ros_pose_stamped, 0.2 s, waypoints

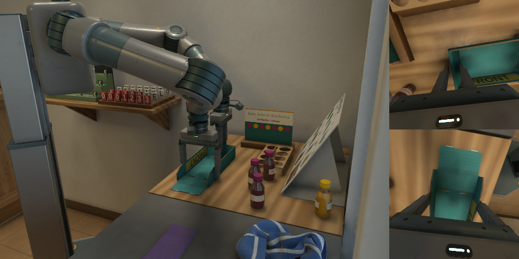R 460 -233 17, 1 0 -100, -72 70 -1, 123. L 606 -89 37, 0 0 -100, -71 -71 1, 32. Base. Camera 108 -1287 561, 29 90 -32, 95 -31 -4
right_pose: {position: {x: 0.4601, y: -0.2332, z: 0.0170}, orientation: {x: -0.388, y: 0.921, z: -0.002, w: 0.003}}
right_gripper: {position: 0.1228}
left_pose: {position: {x: 0.6062, y: -0.0887, z: 0.0367}, orientation: {x: 0.923, y: -0.384, z: 0.000, w: 0.003}}
left_gripper: {position: 0.0317}
base: {forward: 0.0000, left: 0.0000, turn_left: 0.000}

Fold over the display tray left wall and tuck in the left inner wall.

right_pose: {position: {x: 0.4591, y: -0.2335, z: 0.0149}, orientation: {x: -0.391, y: 0.920, z: 0.004, w: -0.002}}
right_gripper: {position: 0.1189}
left_pose: {position: {x: 0.6078, y: -0.0870, z: 0.0358}, orientation: {x: 0.923, y: -0.384, z: -0.001, w: 0.000}}
left_gripper: {position: 0.0087}
base: {forward: -0.0004, left: 0.0000, turn_left: 0.000}
